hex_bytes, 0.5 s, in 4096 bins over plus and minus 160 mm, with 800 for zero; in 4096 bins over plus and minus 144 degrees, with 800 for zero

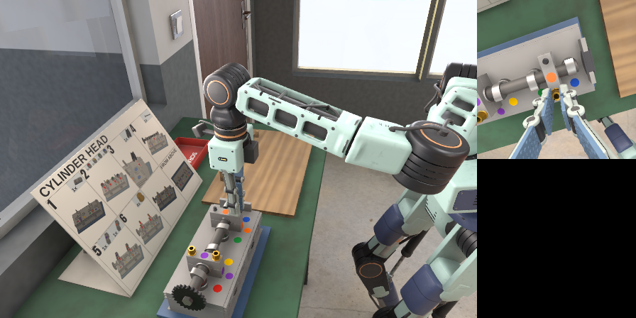R -36 545 627, -1 100 0, 35 1 94, 12. Base. Camera 688, -3 56 83, 100 6 0

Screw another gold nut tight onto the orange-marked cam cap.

80180080D8017FD802D6D800800800
